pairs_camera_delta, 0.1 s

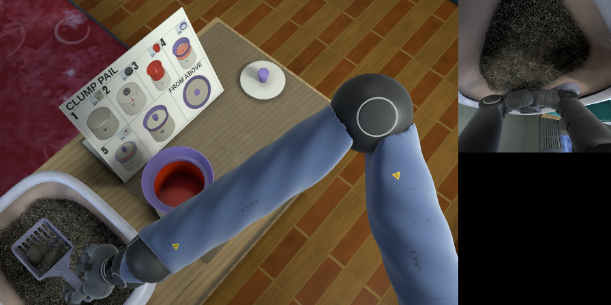R -349 282 993, -64 25 73, -9 91 -40, 0, tips 0 -3 165, 15 -24 121, -15 32 178. Base. Camera 1173, 0 -40 -92

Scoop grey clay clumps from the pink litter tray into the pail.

position x=-2 y=+1 z=+0 rotation rx=+0.2 ry=+0.0 rz=+0.0 thumb thumb_x=+0 thumb_y=+6 thumb_z=-3 index index_x=+0 index_y=+0 index_z=+0 middle middle_x=+0 middle_y=-17 middle_z=-5
